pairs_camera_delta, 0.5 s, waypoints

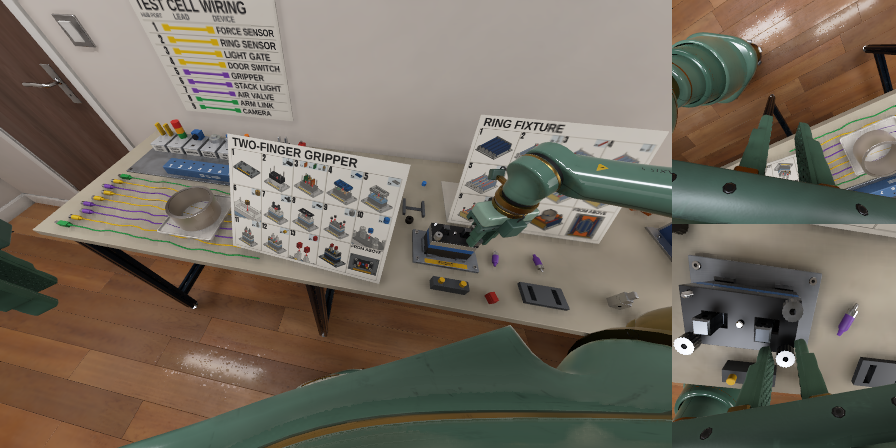R 342 39 539, 0 61 80, 99 -13 10, 23. L -348 80 261, 0 61 79, -62 -62 48, 25. Base. Camera 552, 0 -61 -80

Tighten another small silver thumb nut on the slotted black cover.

R: position x=+1 y=+1 z=+0 rotation rx=+0.0 ry=-37.3 rz=-48.9 | L: position x=+0 y=+0 z=+0 | base forward=+0 left=+0 turn_left=+0.0
